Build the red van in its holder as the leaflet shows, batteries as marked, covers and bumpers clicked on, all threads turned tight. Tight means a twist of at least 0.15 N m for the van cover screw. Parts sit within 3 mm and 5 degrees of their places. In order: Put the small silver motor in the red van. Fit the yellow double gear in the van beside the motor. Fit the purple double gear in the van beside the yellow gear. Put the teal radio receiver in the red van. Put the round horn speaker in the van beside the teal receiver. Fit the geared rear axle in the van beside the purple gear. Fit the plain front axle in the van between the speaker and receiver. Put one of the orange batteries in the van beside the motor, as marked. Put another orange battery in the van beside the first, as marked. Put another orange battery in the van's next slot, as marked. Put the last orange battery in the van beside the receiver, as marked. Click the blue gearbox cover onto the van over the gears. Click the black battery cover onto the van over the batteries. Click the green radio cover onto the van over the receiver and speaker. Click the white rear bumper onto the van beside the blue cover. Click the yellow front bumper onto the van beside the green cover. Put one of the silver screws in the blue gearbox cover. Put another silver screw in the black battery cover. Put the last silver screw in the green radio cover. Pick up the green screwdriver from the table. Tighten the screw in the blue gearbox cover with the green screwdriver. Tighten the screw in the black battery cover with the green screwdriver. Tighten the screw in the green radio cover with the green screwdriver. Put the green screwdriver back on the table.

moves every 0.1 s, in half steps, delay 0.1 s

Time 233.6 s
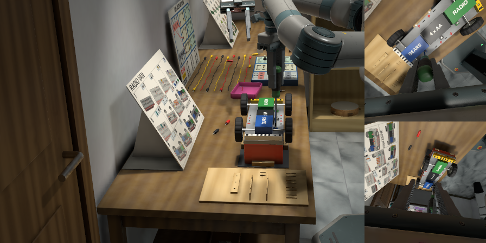C522 R543615744499575434600500498051e601592845 L562633658501600500569500572029e574585576

L501486498499446502500
L501486498499408502500
L504494500500380500500e510468497
L504496500500370500500
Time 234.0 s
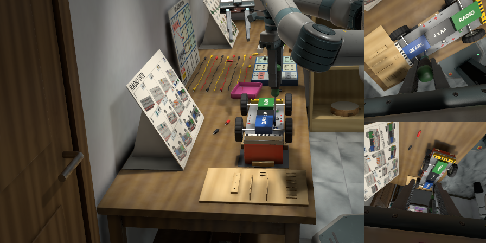C522 R543615744499575434600500498051e601592845 L562632658500600500547500588029e574582576

L503498499500368500500
L503498499500368500500
L501498498500368500500
L503498499500368500500e510472497
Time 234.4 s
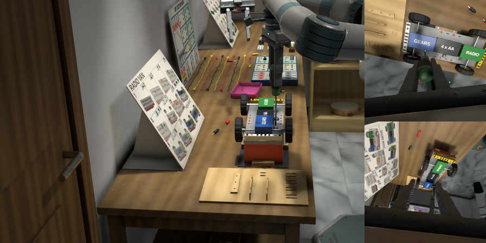C522 R543615744499575434600500498051e601592845 L562631658500600500481500598029e576577575

L503498499500366500500
L503498499500366500500
L503498499500366500500e511470500
L503498499500368500500
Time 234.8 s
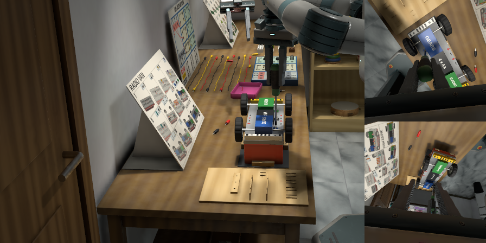C522 R543615744499575434600500498051e601592845 L562631658500600500412500547029e578572575

L503498499500368500500
L503498499500368500500e512468502
L503498499500366500500
L502496501500366500500
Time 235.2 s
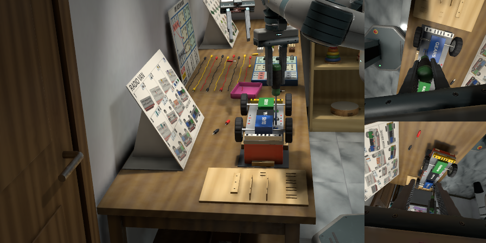C522 R543615744499575434600500498051e601592845 L562632658500600500405500470029e580567575

L502496501500366500500
L502498501500368500500e511468506
L501498498500368500500
L503498499500368500500
